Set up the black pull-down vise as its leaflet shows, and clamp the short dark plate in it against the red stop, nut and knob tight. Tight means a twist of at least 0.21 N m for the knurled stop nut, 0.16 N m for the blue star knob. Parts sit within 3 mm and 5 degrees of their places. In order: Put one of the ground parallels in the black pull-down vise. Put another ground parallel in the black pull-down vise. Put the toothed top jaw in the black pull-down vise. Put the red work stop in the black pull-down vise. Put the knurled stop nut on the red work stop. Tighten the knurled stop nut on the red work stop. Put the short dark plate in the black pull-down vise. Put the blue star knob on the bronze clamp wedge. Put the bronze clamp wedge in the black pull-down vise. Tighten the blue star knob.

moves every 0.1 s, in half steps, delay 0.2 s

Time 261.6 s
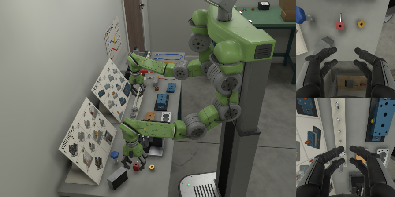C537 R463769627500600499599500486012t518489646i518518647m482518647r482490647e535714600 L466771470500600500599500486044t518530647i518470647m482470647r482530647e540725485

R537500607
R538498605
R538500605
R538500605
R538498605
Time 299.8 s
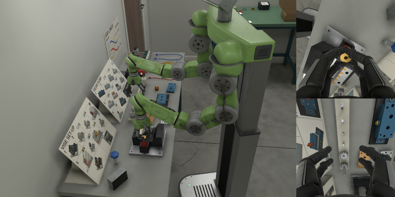C537 R458771624500600499599500487070t519457647i518543647m482543647r482457646e531715599 L474774521501600500401501485000t521501644i518494646m482498644r482504645e545733499

L501500498499618502500
L501500498502612501500
L501500498502572501500
hold
L501500498500504500500
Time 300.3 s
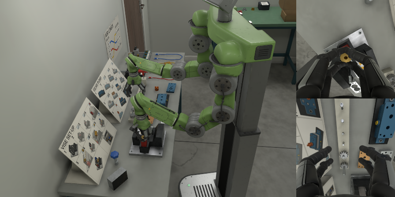C537 R458771624500600500599500487070t519457647i518543647m482543647r482457646e531715599 L474774520501600500429500571000t521501644i518494646m482498644r482504645e544736499

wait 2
Lt498488493i500524486r500478488
Lt498494496i500516491m500511494r500486492
Lt499507500i500501498m500496500r500501499
L500500500502496501500t499516502i500489501m500485503r500512502
L500500500t499517503i500487502m500484503r500514502
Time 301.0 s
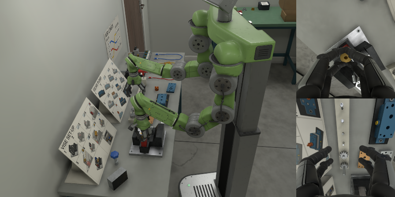C537 R458771624500600499599500487070t518457647i518543647m482543647r482457646e531715599 L474774520501600500431500572000t521501644i518494645m482498644r482504645e544736499

L501500498500488500500t498514502i500486502m500484503r500514502
L502498499500448500500t498505501i500492501r500507501
L502498499500406500500t499500500i500498500m500498500r500501500
L504500499500384500500i500502500m500502500
L502498499498380499500
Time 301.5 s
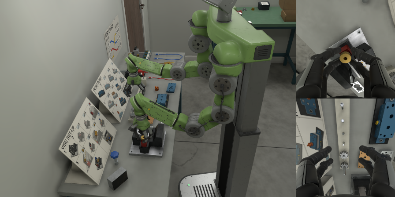C537 R458771624501600499599499487070t519457647i518543647m482543647r482457646e531715599 L474774520501600501415500553024t518520647i518480647m482480647r482520647e545734499

L502498499498380499500t500499500
L502498499500380500500
L502500499500380500500
L501500498500380500500
L502500499500380500500
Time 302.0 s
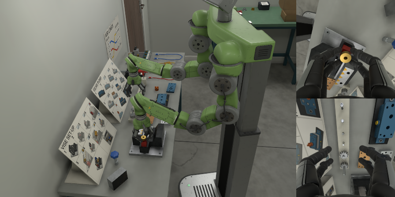C537 R458771624500600499599499487070t519457647i518543647m482543647r482457646e531715599 L474774520501600500408501461020t518518647i518482647m482482647r482519647e546731499

L502498499500380500500e500488500
L502498499500380500500
L502498501500380500500
L502500499498380499500
L502498499500380500500
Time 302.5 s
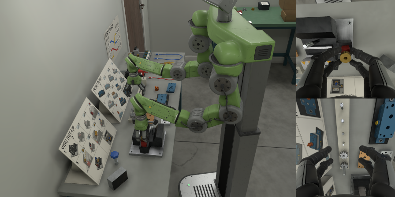C537 R458771624500600500599499487070t519457647i518543647m482543647r482457646e531715599 L474774520500600501491501400020t518518647i518482647m482482647r482519647e546727498

L502500499500380500500
L502498499500380500500e500486500
L502500499500380500500
L502498499500380500500
L502498499500380500500
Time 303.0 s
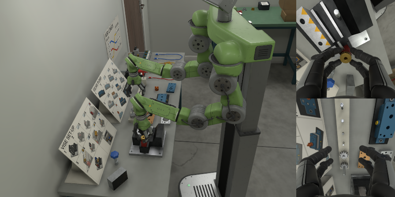C537 R458771624500600500599499487070t519457647i518543647m482543647r482457646e531715599 L474774521501600500588500453020t518518647i518482647m482482647r482519647e547721498

L502498499500380500500
L502500499500380500500e500486500
L502500499498380499500
L502498499498380499500
L502498499500380500500
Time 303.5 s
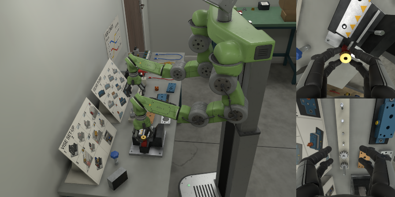C537 R458771624500600500599499487070t519457647i518543647m482543647r482457646e531715599 L474774520501600501583499556020t518518647i518482647m482482647r482519647e548716498

L502498499499380502500e500492500
L502500499500388500500e500502500
L502500499500428500500
hold
hold
